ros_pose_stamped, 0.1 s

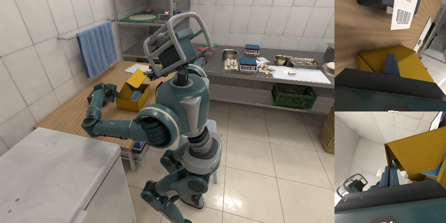R 419 -335 182, 29 92 27, 53 8 -84, 2. L 540 -156 81, 11 -74 -66, 9 -66 75, 0. Base. Camera -225 709 753, 34 -73 -59, -91 -41 -2
right_pose: {position: {x: 0.4188, y: -0.3352, z: 0.1819}, orientation: {x: -0.600, y: -0.061, z: -0.313, w: 0.734}}
right_gripper: {position: 0.0023}
left_pose: {position: {x: 0.5402, y: -0.1557, z: 0.0806}, orientation: {x: 0.910, y: 0.066, z: 0.032, w: 0.408}}
left_gripper: {position: 0.0000}
base: {forward: 0.0000, left: 0.0000, turn_left: 0.000}

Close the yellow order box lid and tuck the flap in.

right_pose: {position: {x: 0.4228, y: -0.3341, z: 0.1768}, orientation: {x: -0.576, y: -0.100, z: -0.347, w: 0.733}}
right_gripper: {position: 0.0000}
left_pose: {position: {x: 0.5403, y: -0.1555, z: 0.0808}, orientation: {x: 0.910, y: 0.066, z: 0.032, w: 0.409}}
left_gripper: {position: 0.0002}
